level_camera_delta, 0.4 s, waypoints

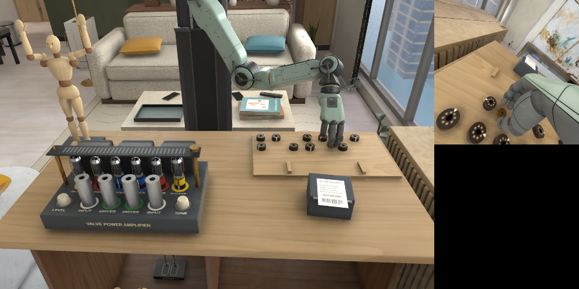R 393 657 1049, 0 100 0, -16 0 -99, 28, tips 19 32 149, 31 80 150, 8 80 150, -13 48 80. Base. Camera 703, -2 53 85, 100 4 0

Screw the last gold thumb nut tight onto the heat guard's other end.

R500513500500500500490t500506500i500496500m500496500r500500499 B500500500
